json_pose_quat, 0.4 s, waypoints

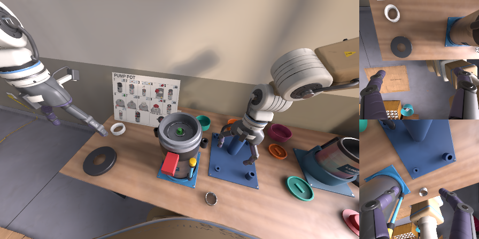R 319 -196 183, -11 10 -99, -67 -74 0, 87, tips 0 -52 146, 0 51 147. L 318 290 329, 0 0 -100, -23 -97 0, 126, tips 0 82 142, 0 -81 143. Base. Camera 102 0 595, 68 0 -73, 1 -100 0
{"right": {"position": [0.319, -0.196, 0.183], "rotation": [0.026, -0.930, 0.361, 0.067], "gripper": 0.087, "thumb": [0.000, -0.052, 0.146], "index": [0.000, 0.051, 0.147]}, "left": {"position": [0.318, 0.290, 0.329], "rotation": [0.001, 0.993, -0.117, -0.001], "gripper": 0.126, "thumb": [0.000, 0.082, 0.142], "index": [0.000, -0.081, 0.143]}, "base": [0.000, 0.000, 0.000]}

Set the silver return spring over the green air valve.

{"right": {"position": [0.205, -0.127, 0.081], "rotation": [0.010, -0.988, 0.135, 0.069], "index": [0.000, 0.051, 0.146]}, "left": {"position": [0.318, 0.292, 0.328], "thumb": [0.000, 0.081, 0.142]}}
